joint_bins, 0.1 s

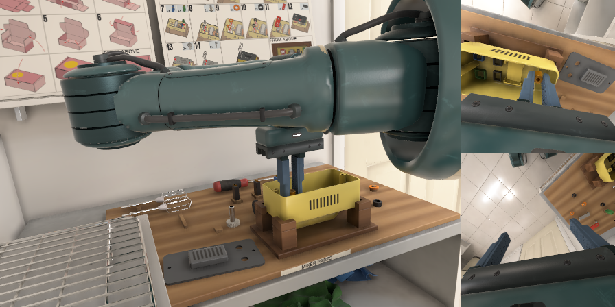R joints 133 15 -101 81 -49 97 -115, 416 -27 1236, 0 0 -100, 0 100 0, 110. L joints 93 94 -90 137 -88 93 -106, 280 348 996, 0 1 -100, -50 87 1, 14. Torso joints 416. Base. Camera -270 352 1213, 95 18 -25, 16 -98 -9

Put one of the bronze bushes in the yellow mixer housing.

128 128 128 128 128 128 128 255 128 128 128 128 128 128 128 0 128 128 128 128
